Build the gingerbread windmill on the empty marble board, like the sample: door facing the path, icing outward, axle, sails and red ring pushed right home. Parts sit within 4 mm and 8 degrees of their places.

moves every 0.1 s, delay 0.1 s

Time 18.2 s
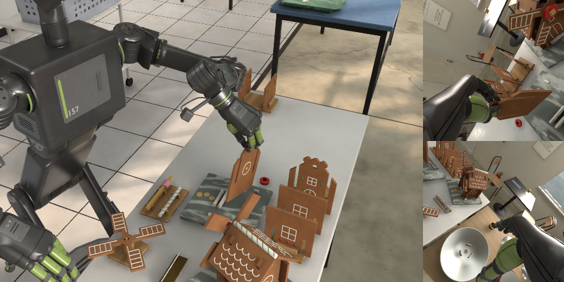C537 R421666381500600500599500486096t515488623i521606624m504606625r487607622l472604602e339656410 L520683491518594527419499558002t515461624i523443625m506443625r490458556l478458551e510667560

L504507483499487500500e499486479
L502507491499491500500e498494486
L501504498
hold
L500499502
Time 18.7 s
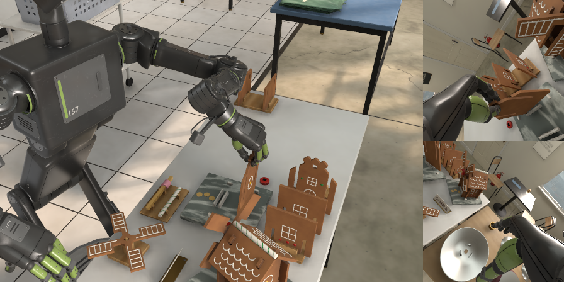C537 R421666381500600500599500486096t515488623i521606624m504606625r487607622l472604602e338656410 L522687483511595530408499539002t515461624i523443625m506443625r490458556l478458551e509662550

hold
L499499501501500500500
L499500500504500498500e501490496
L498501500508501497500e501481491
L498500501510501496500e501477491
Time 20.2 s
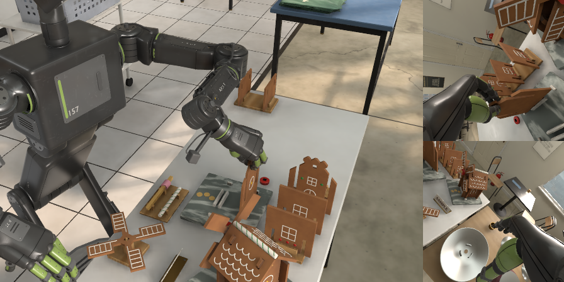C537 R421666381500600500599500486096t515488623i521606624m504606625r487607622l472604602e339657410 L521691484519587546409499541002t515461624i523443625m506443625r490458556l478458551e510648546

L496505493505500498500e494495484
L497507496e496497489
L498505498501501500500t506486495r500499499l500500499e498497494
Le499500498
L499504500
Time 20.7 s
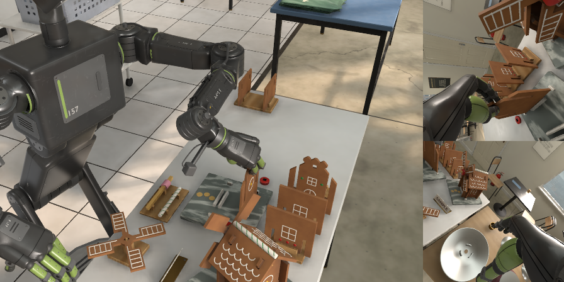C537 R421666381500600500599500486096t515488623i521606624m504606625r487607622l472604602e339657410 L520692481522583552408499540002t512461624i523444625m506443625r490457556l478458551e507645540

hold
hold
L499495501e499492498
L500488502500500501500e499483499
L501486505497499501500e501482505
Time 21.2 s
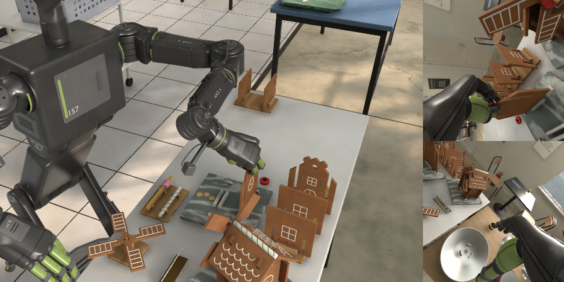C537 R421666381500600500599500486096t515488623i521606624m504606625r487607622l472604602e339657410 L520691480522583552409498541002t514461624i523444625m506444625r490457555l478458551e507644539

L501488508494499502500e503486510
L501492507
hold
hold
Lt505485494
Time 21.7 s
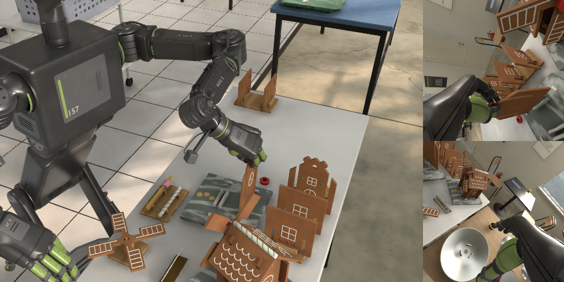C537 R421666382500600500599500486096t515488623i521606624m504606625r487607622l472604602e338656410 L521688482520586547408499540002t514461624i523443625m506444625r490457555l478458551e508638543

hold
hold
L500499503
L501500503
hold
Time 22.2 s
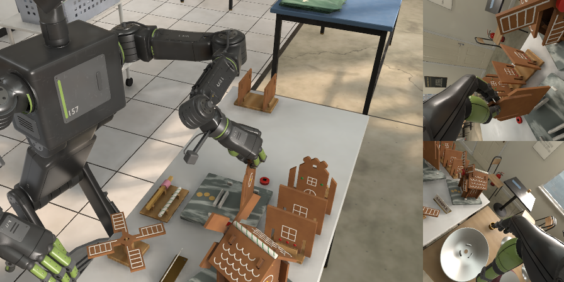C537 R421666381500600500599500486096t515488623i521606624m504606625r487607622l472604602e338656410 L521688482520586547408499540002t515461624i524443625m506444625r490457555l478458551e508638543

hold
hold
L498500502501505499500e500494502
L498501502502509498500e500489504
L498504502502506498500
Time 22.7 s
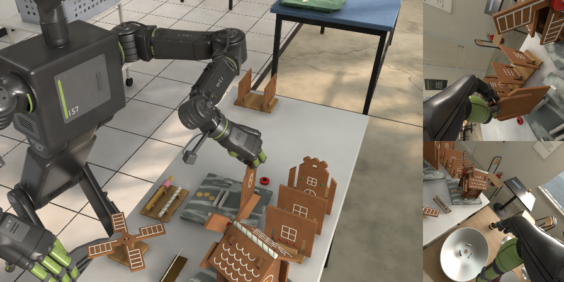C537 R421666381500600500599500486096t515488623i521606624m504606625r487607622l472604602e338656410 L521688482523585547410499544002t516461624i524443625m506444625r490457555l478458551e508637544

L499508502501502499500t504486496i499509497
L500507502
L501503503501500500500
L501500504
L500500504
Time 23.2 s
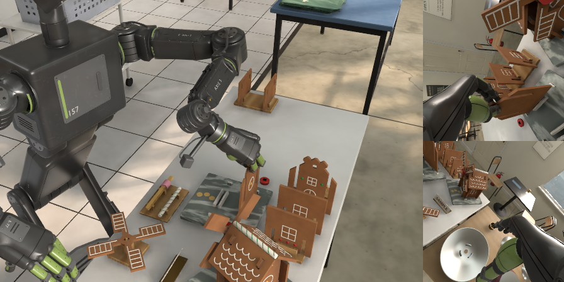C537 R421666381500600500599500486096t515488623i521606624m504606625r487607622l472604602e339656410 L521691483526584548412499548002t516461625i525443625m506444625r490457555l478458551e508637544

L499501500502500499500
L497504496504500498500
L496505493505500497500e492496481
L496505493505500498500e492494483
L497506495e494495488
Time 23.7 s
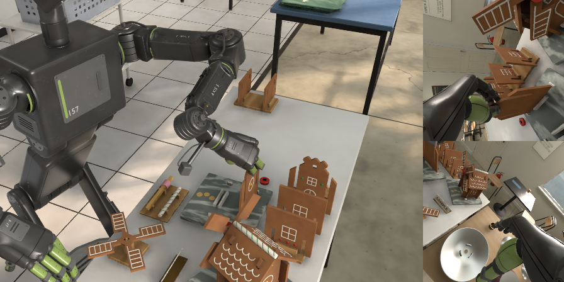C537 R421666382500600500599500486096t515488623i521606624m504606625r487607622l472604602e339656410 L520692481528580553412500547002t515461625i524444625m506444625r490457555l478458551e507636540

L498506498501501500500e496497492
Lt504485494m500505498
hold
L499503501500500501500
hold
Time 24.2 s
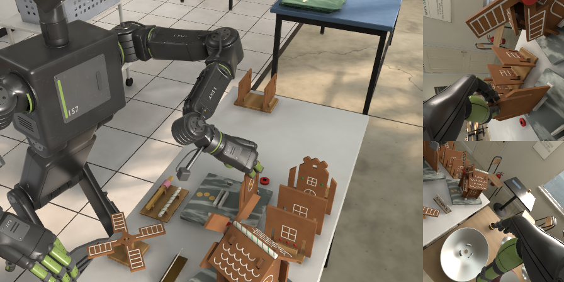C537 R421666382500600500599500486096t515488623i521606624m504606625r487607622l472604602e339657410 L520694480529578555412499548002t515461625i524444625m507444625r490457555l478458551e505634536

L498501501
L499495501500500500500
L500488502499500500500
L502485506496499501500
L503487509494497503500
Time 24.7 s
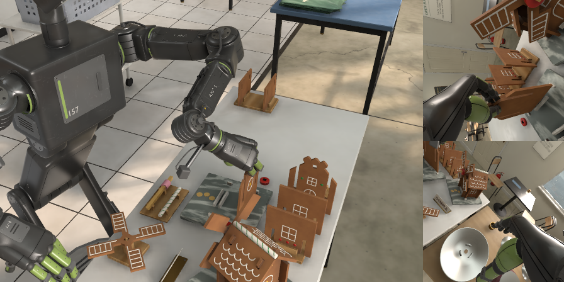C537 R421667381500600500599500486096t515488623i521606624m504606625r487607622l472604602e339657410 L520691480529579554412499548002t516461624i525444625m507444625r490457555l478458551e505633537

L502493508
L501497504498499501500
hold
hold
hold
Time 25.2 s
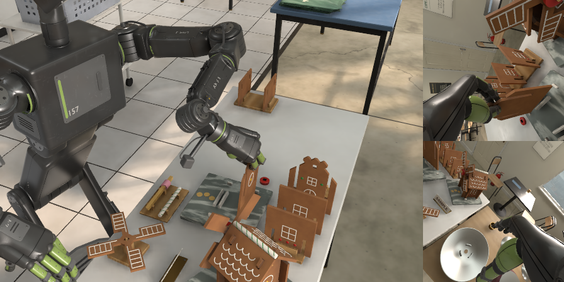C537 R421666381500600500599500486096t515488623i521606624m504606625r487607622l472604602e338656410 L521689481525583551411500545002t516461624i525444625m507444625r490457555l478458551e507632541

hold
L500501502501500498500
L501504502502500497500
L500507501502500498500
L500508501502499499500
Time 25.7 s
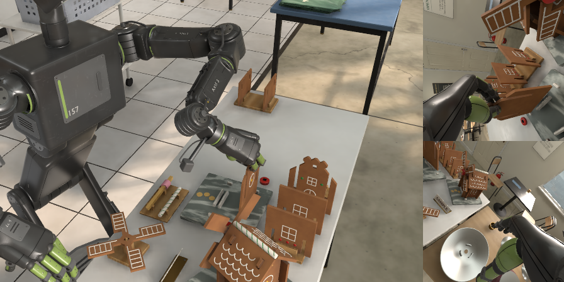C537 R421666381500600500599500486096t515488623i521606624m504606625r487607622l472604602e338656410 L521690482527581552411501545002t516461624i525444625m507444625r490457555l478458551e506632540

L500506502
L500503503501500499500
L500500504
L500500504
L499501501502500499500e496495493
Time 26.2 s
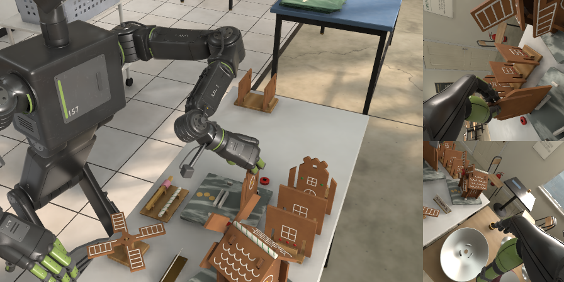C537 R421666381500600500599500486096t515488623i521606624m504606625r487607622l472604602e339656410 L521693482528579554410501545002t516461624i525444625m507444625r490457555l478458551e506634539

L497504496504500498500e492494485
L496505493505500498500e490497480
L496505493505500498500e491501482
L498503496e494501488
L499502500
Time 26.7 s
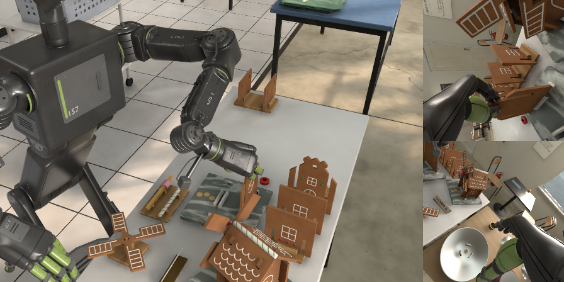C537 R421666381500600500599500486096t515488623i521606624m504606625r487607622l472604602e338656410 L520695479530574560411500545002t516461624i525444625m507444625r490457555l478458551e503633532

L500500502
L500500502
hold
hold
L503500500t502492498i499504499m499503499
L507501499t501500500i500500501m500501500
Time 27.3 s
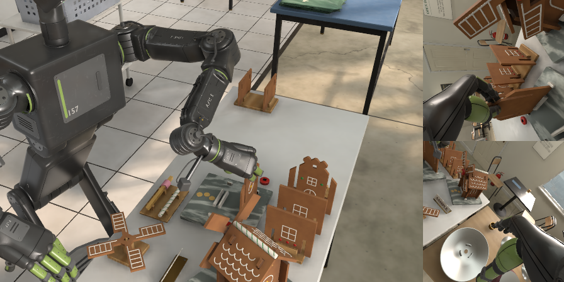C537 R421666381500600500599500486096t515488623i521606624m504606625r487607622l472604602e338656410 L520696479530574560411500545002t516461624i525444625m507444625r490457555l478458551e502633531

L509501498t500502500i500498500m500498500
L510501498t501504500i500496500m501496500
L510500497t500508500i501490500m500491500r500501502l500501501
L508496496t500508500i500493500r500502506l501502505
L504487493t499505500i499497500m499496500r500501504l501501504
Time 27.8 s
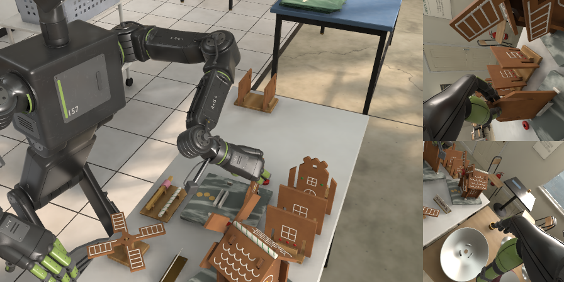C537 R421666381500600500599500486096t515488623i521606624m504606625r487607622l472604602e338656410 L525696477530574560410500545012t516466625i525439626m507439625r490457556l478459551e502634531

L501477490r500503504l501502504
L500470487500500499500m500501500r500501505l500501504
L500467486t500503500i500497500m500498500e488484488
L502470489496496499500l500499503
L505476495492491498500r500500502l501500502
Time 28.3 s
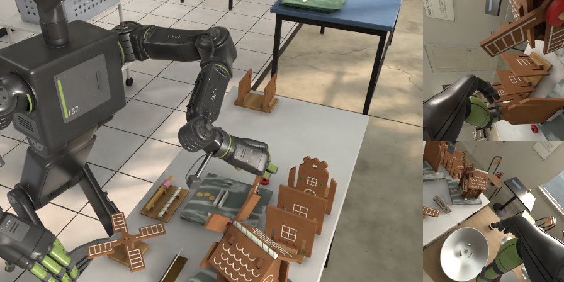C537 R421666381500600500599500486096t515488623i521606624m504606625r487607622l472604602e338656410 L526685471531574560410501545021t515471625i524435626m506435625r490460564l478461558e499629527

L509486503489488496500
L512493510488487496500
L513497513487486496500
L512499513487486496500
L512500513488486496500
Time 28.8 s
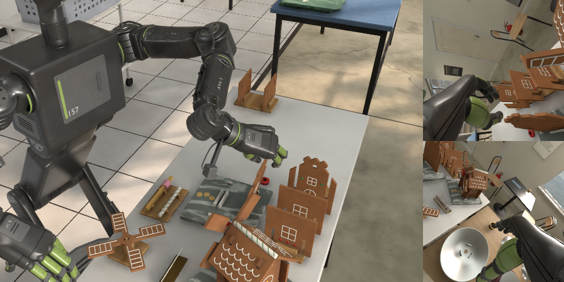C537 R421666381500600500599500486096t515488623i521606624m504606625r487607622l472604602e339657410 L531678471523583550403513523026t515474625i524433626m506433625r490460566l479461560e499627529

L512500512488487496500
L511500512487487496500
L511500513487486496500
L512500513488486496500e504500508
L512501513488486496500e502494508
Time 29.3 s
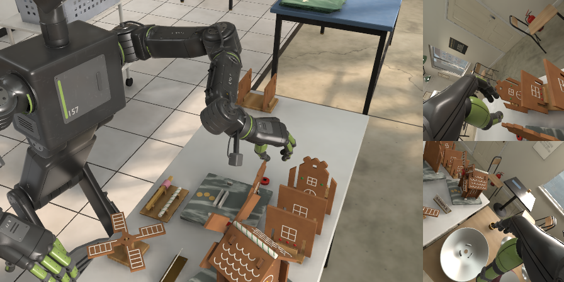C537 R421666381500600500599500486096t515488623i521606624m504606625r487607622l472604602e338656410 L538679477518592534403523490026t515474625i524433626m506433625r490460566l479461560e504629536

L511501513488487496500e502494507
L511501513487487497500
L511501513487486497500
L511502513488486496500
L511503512488486496500
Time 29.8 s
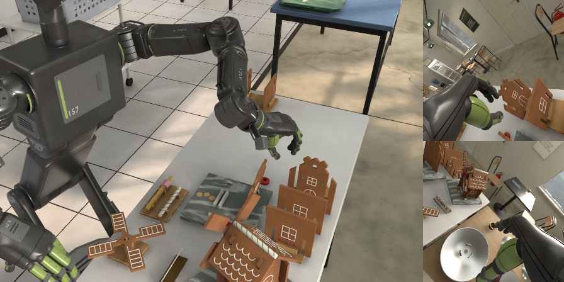C537 R421666381500600500599500486096t515488623i521606624m504606625r487607622l472604602e338656410 L543680482518597518410524463026t515474625i524433626m506433625r490460566l479461560e506628541

L511502512487487496500
L511503512487487496500
L511504512488486496500
L510504512488486496500
L510504512488487496500
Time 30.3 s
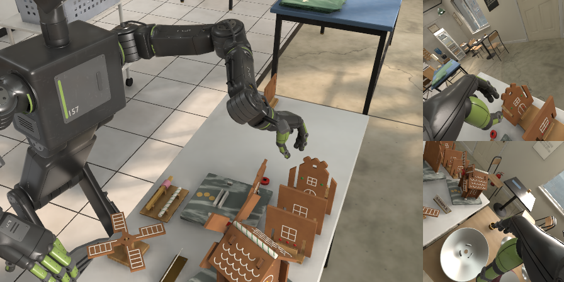C537 R421666381500600500599500486096t515488623i521606624m504606625r487607622l472604602e338656410 L550682487523597501425519436026t515474625i524433626m506433625r490460566l479461560e509632546

L510505511487487497500e503504509
L510505510487486497500
L510506510488486496500
L509507508489488496500
L506507505491491497500
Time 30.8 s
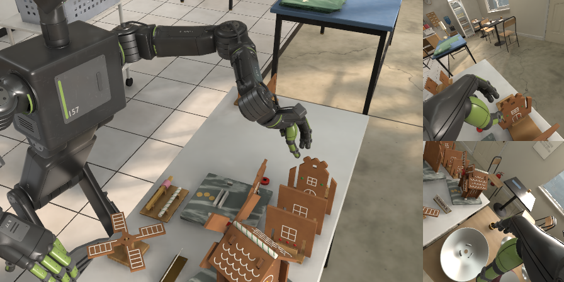C537 R421666381500600500599500486096t515488623i521606624m504606625r487607622l472604602e339657410 L556685492532594486446506416026t515474625i524433626m506433625r490460566l479461560e510635551

L504505503494493498500
L501502502497496499500
hold
hold
L500499502
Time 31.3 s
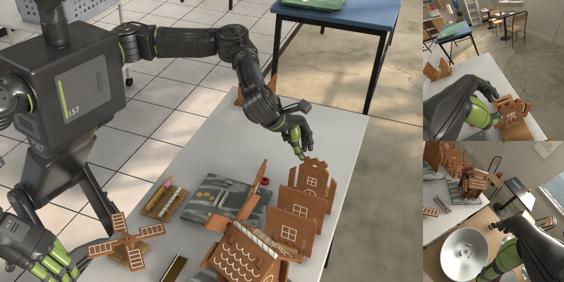C537 R421666381500600500599500486096t515488623i521606624m504606625r487607622l472604602e339657410 L558688493537591481455499411026t515474625i524433626m506433625r490460566l479461560e511638552

L501500502
L502506500499501500500
L504513499
L507517498
L507519497
L507518497
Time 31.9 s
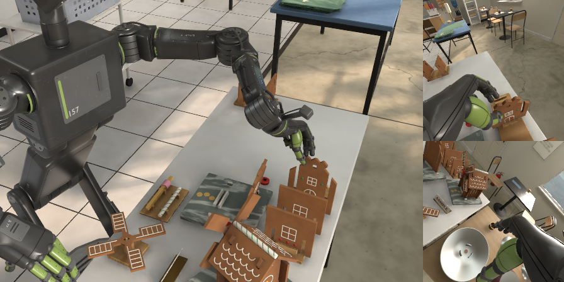C537 R421666381500600500599500486096t515488623i521606624m504606625r487607622l472604602e339657410 L560693492537591480455499411026t515474625i524433626m506433625r490460566l479461560e511641551

L506515498
L503508499
hold
hold
Lt500493500i500506500m500505500
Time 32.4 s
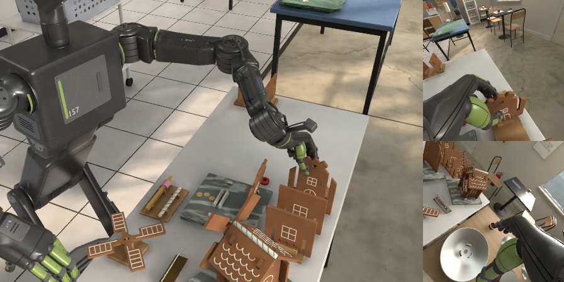C537 R421666381500600500599500486096t515488623i521606624m504606625r487607622l472604602e339657410 L562700490537591480455499411026t515474625i524433626m506433625r490460566l479461560e510644549

L500499502
Lt500493500i500507500m500505500
Lt500494500i500507500m500505500
Lt500495500i500507500m500505500
Lt500494500i499507500m500505500
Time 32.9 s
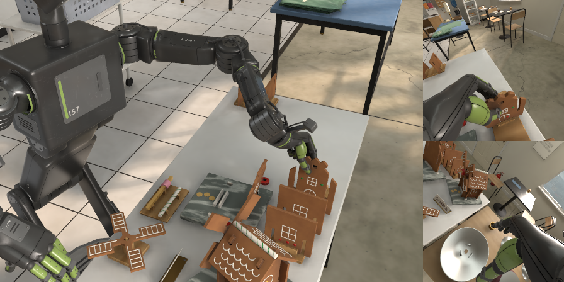C537 R421666381500600500599500486096t515488623i521606624m504606625r487607622l472604602e339657410 L562700490537591480455499411009t515465625i524442626m506440626r490460566l479461560e511644549

Lt500494499i499507499m500506499
Lt500499499i499502499m500506500
Lt500497499i500503499m500501500
Lt501486496i499507498m500503498r500500499l500499499
Lt502477492i498511496m499506496r500500497l500500498
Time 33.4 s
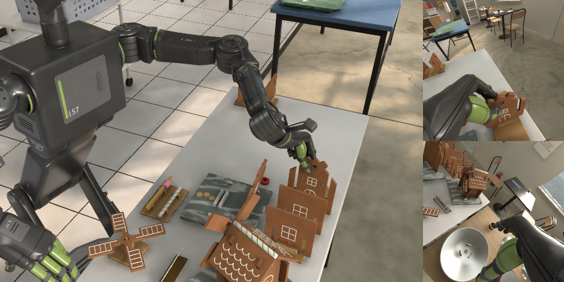C537 R421666381500600500599500486096t515488623i521606624m504606625r487607622l472604602e339657410 L562699490537591480455499411004t515464625i524445626m506445626r490460566l479461560e511644549

Lt503472489i496514494m499510494l501500497
Lt503474489r500500497l501500497
Lr500500497
Lr500500497l500500497
Lr500500497
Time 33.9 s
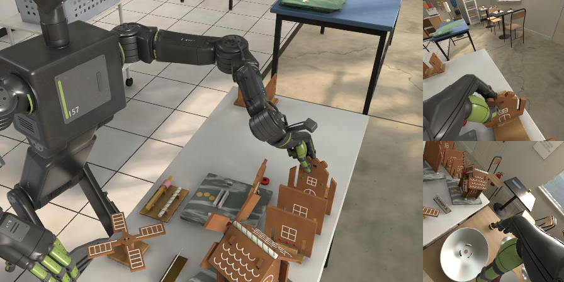C537 R421666381500600500599500486096t515488623i521606624m504606625r487607622l472604602e339657410 L562700490537591480455499411001t515462625i524446626m506445625r490460561l479461556e511644549

hold
L500498502r500499497l500499498
L500491502
L500482502500501500500e500490499
L499474502500502500500i497515494r499499499l500499499e500485502
L499467502500504500500e500482505
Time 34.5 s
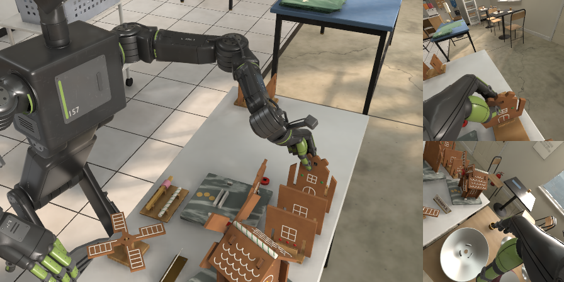C537 R421666381500600500599500486096t515488623i521606624m504606625r487607622l472604602e339657410 L563696490537591480454499411001t515461625i524446626m506445625r491459557l479460552e511642549

L497458503501510500500e501479512
L494452504501515500500r500499499l500499499e501476520
L489449504501518500500e500475524
L484451504501519501500e499477523
L479454505502519501500e498479523
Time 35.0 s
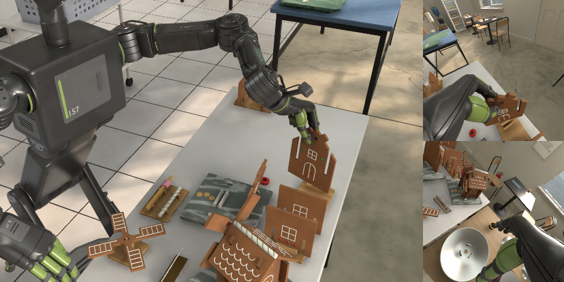C537 R421666381500600500599500486096t515488623i521606624m504606625r487607622l472604602e338656410 L560674491532591474437500423001t514461625i525446626m506444625r490458556l478458551e511630558

L474457505502519500500e497481522
L467461505501518500500e496483522
L462464505501518500500
L458471505501519501500
L455481505501519501500
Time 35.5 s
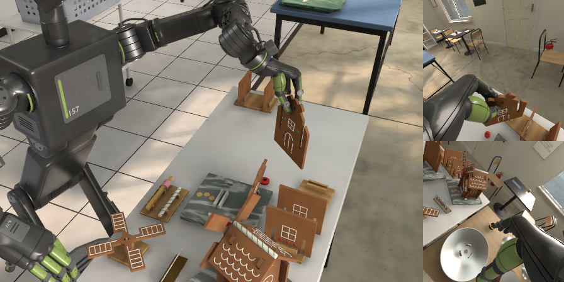C537 R421666381500600500599500486096t515488623i521606624m504606625r487607622l472604602e338656410 L544652492521592467414501449001t514461625i525446626m506444625r490458556l478458551e509620571

L453493506501519501500
L453504505502519501500e499501515
L456517504502519501500e500505514
L461528504501519501500t505475489m499511494r500499500e502512514
L468538504501519501500e503517514
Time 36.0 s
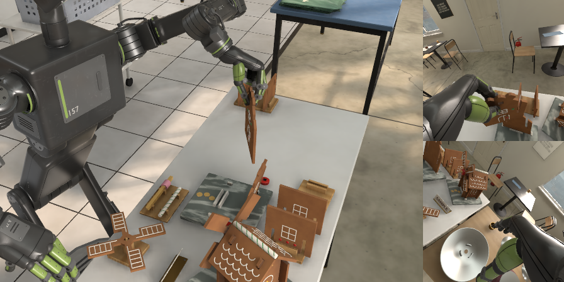C537 R421666381500600500599500486096t515488623i521606624m504606625r487607622l472604602e339657410 L519650494508593464401502483001t514461625i525446626m506444625r490458556l478458551e508620580

L475543503501519501500
L481547502501519501500
L487548502501519501500
L491548501501518501500
L494544501501517501500e500523515
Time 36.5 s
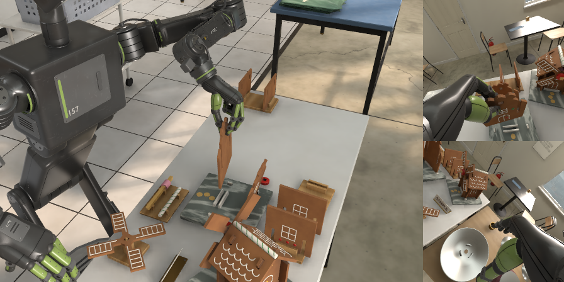C537 R421666381500600500599500486096t515488623i521606624m504606625r487607622l472604602e339657410 L505674494494594466402501519001t515461625i525446626m506444625r490457556l478458551e510632588

L497535501501514500500e499515511
L499524501500509500500
L500512501500504500500
hold
hold
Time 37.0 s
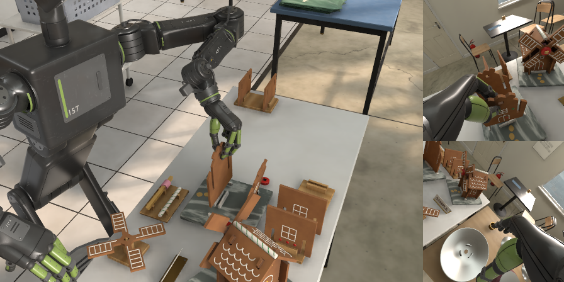C537 R421666381500600500599500486096t515488623i521606624m504606625r487607622l472604602e338656410 L504691494487594470408500539001t515461625i525446626m506444625r490457556l478458551e510640592

hold
hold
hold
L500498501
Lt506475490
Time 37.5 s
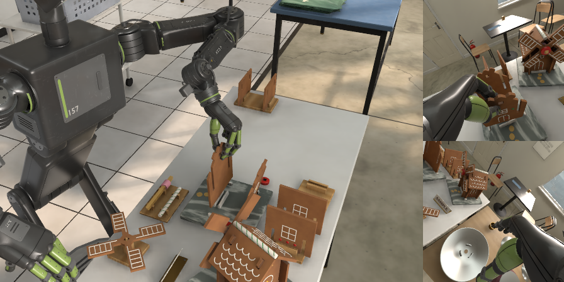C537 R421666381500600500599500486096t515488623i521606624m504606625r487607622l472604602e338656410 L504691494487594470408500539001t515461625i525446626m506444625r490457556l478458551e510640592

hold
hold
L499501501498495501500
L500505501497491502500
L500508501498493501500
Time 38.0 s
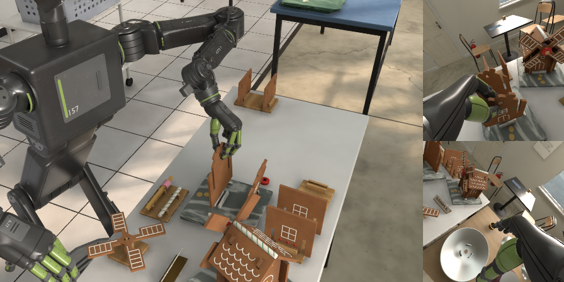C537 R421666381500600500599500486096t515488623i521606624m504606625r487607622l472604602e339656410 L504691494487594468407500537001t515462625i525446626m506445625r490457556l478458551e510640592

L500508502
L499506501499500500500
L499503500499500501500
L498500499
L498500498499500500500
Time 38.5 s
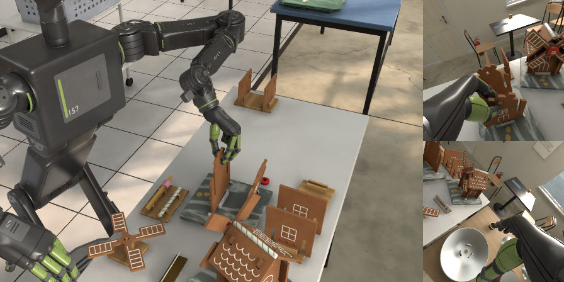C537 R421666381500600500599500486096t515488623i521606624m504606625r487607622l472604602e339656410 L504695494488593465405499531001t515462625i525446626m506445625r490457556l478458551e511643591

L500502501497500501500
L502504506495500502500
L503504509495500502500
L502504509495500502500
L501503507
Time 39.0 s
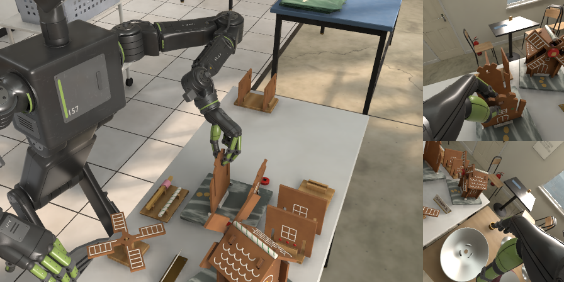C537 R421666381500600500599500486096t515488623i521606624m504606625r487607622l472604602e338656410 L504697495486591460405499531001t515462625i525446626m506445625r490457556l478458551e509645595

L501502504
hold
hold
hold
L503501499t504481493i497512496m499508497
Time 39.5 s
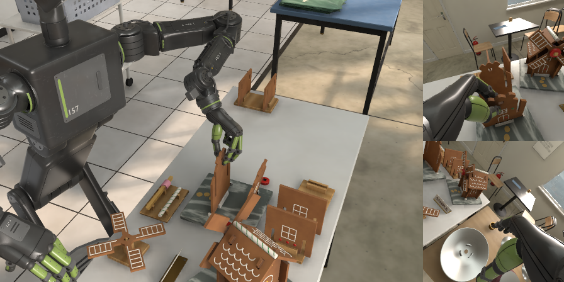C537 R421666381500600500599500486096t515488623i521606624m504606625r487607622l472604602e339656410 L505698496485589458405499531001t515462625i525446626m506445625r490457556l478458551e508646598

L506501498t501493498i499504499m500503499
L508501497t500501500i500499500m500499500
L508501496t500503500i500497500m500497500
L509500496t500505500i500494500m500495500
L509496498t500509499i500486500m500489500r500501502l500502504
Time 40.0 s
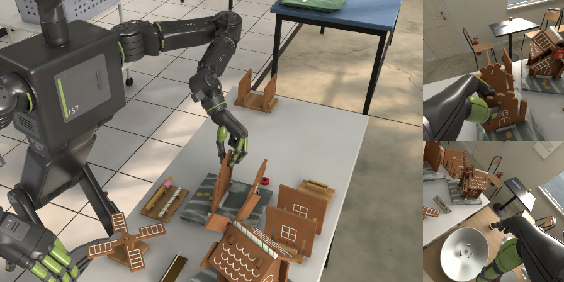C537 R421666381500600500599500486096t515488623i521606624m504606625r487607622l472604602e339656410 L509698495485589458405498531007t515465625i525444627m506442625r490457556l478458551e508646597

Re500500500 L509486504t500507499i499491499m500494500r500502506l500501503e497491506
L510476510t500504499i499496499r500501504l501502506
L511469513t500501500i499501499
L512466513500501500500t500502500i499498499m500498500r500500502l500500503
L513470511501506497500i500498500l500500502
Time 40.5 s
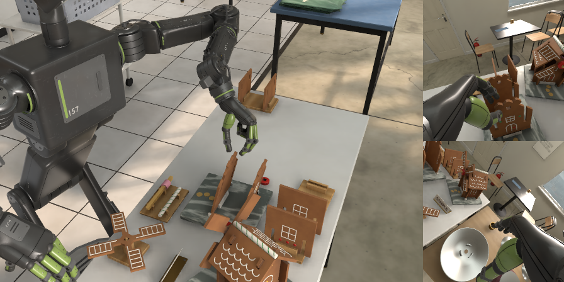C537 R421666382500600500599500486096t515488623i521606624m504606625r487607622l472604602e338656410 L514688498485589458405498531022t515472624i524435625m506435625r490459561l479461557e507642602

L513475507502511494500i500498500r500500502l500500502
L514483499502515493500m500499500r500500502
L516490493503516493500r500500502
L516496490503517492500
L515499490503517492500r500501502
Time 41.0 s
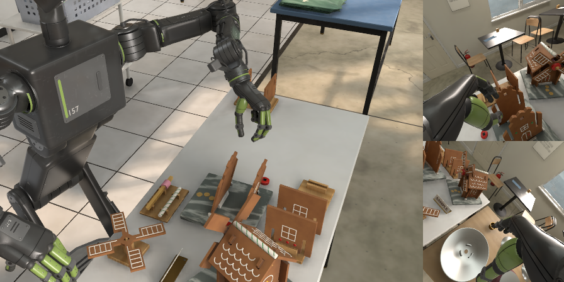C537 R421666382500600500599500486096t515488623i521606624m504606625r487607622l472604602e339656410 L522678498485592465415506553026t515473624i524433625m506433625r490459564l478461559e505639605

L515501490503516492500e505497488
Re502502500 L515501489503517492500e505496486
L514501488503517492500e506498485
L514503488503516492500e506500485
L514503488502516492500e506499483
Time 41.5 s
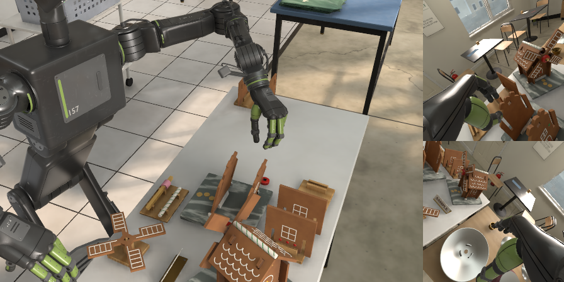C537 R421666381500600500599500486096t515488623i521606624m504606625r487607622l472604602e339657410 L531679491489596475437513577026t515473624i524433625m506433625r490460566l478461559e508638599

L514504489503517492500e506500482
L513504489503517492500
L513504488502517492500
L513505488502517492500
L513506489503516492500
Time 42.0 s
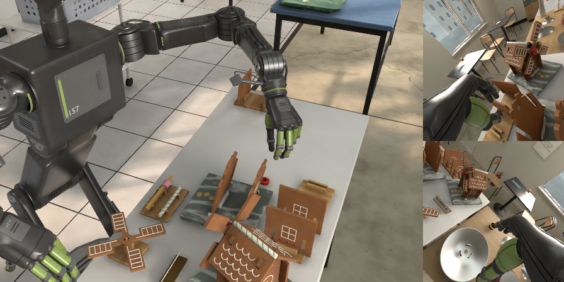C537 R421666381500600500599500486096t515488623i521606624m504606625r487607622l472604602e339657410 L539682485496598482466516593026t515473624i524433625m506433625r490460566l478461559e511639590

L512507489503516492500
L512506489503517491500
L512507490503517491500
L512507490503516492500
L512508489502517492500
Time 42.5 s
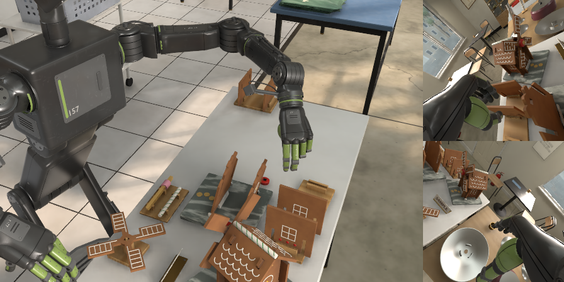C537 R421666381500600500599500486096t515488623i521606624m504606625r487607622l472604602e339657410 L546686478506599487499513599026t515473624i524433625m506433625r490460566l478461559e513643577

L511509489502517492500
L511510490503517492500
L511511491503516492500
L509512493503516492500
L508512495503515492500
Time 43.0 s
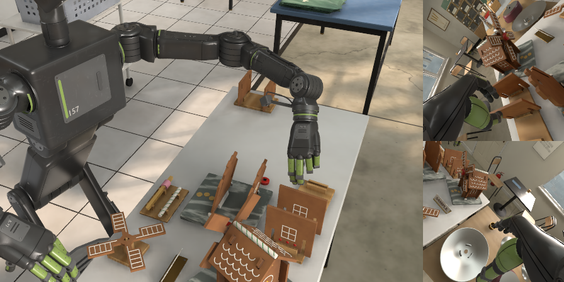C537 R421666381500600500599500486096t515488623i521606624m504606625r487607622l472604602e338657410 L553693472517598489534505594026t515473624i524433625m506433625r490460566l478461559e513648559

L505509496502512494500
L502507499501508496500
L501504501
hold
L500499502500500500500
